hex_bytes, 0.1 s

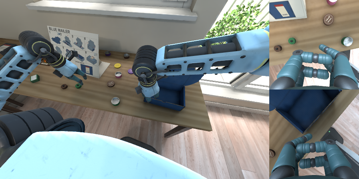R 72 375 219, 18 98 10, 45 0 -89, 0, tips 19 -12 129, 19 -21 85, -19 -21 85, -19 -19 131. L -302 376 328, 8 98 17, 91 0 -41, 0, tips 18 20 131, 19 21 84, -19 21 84, -19 21 132. Base. Head 20 55. Camera 535, 0 82 57, 100 0 0

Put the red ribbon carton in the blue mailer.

7FF8067FC800800800FFD8008008008008008008008008008008008007FB8017FD800800800FFF8008008008008008008008008008008008007F3889800800800
